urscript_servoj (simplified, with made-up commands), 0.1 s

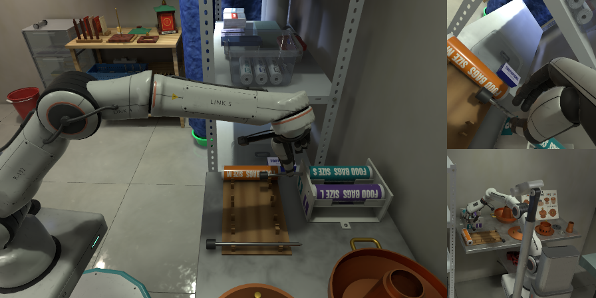R joints -16 39 64 -120 -73 100, 729 324 106, 26 4 -96, -12 99 0, 22, tips 22 45 177, 33 88 178, 9 88 178, -14 58 91, -31 56 84. Torso joints 400. Base. Camera 640 -356 653, -12 80 -59, 99 14 -1
servoj([-0.2810, 0.6759, 1.1150, -2.0958, -1.2734, 1.7468])
rq_move(214)
set_thumb([0.022, 0.045, 0.177])
set_index([0.033, 0.088, 0.178])
set_middle([0.009, 0.088, 0.178])
set_ring([-0.014, 0.058, 0.091])
set_little([-0.031, 0.056, 0.084])
set_torso([0.400])
set_base([0.000, 0.000, 0.0000])

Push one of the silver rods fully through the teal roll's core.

servoj([-0.2883, 0.5015, 1.3871, -2.0942, -1.0742, 1.5182])
set_index([0.034, 0.088, 0.178])
set_ring([-0.014, 0.058, 0.093])
set_little([-0.030, 0.056, 0.084])
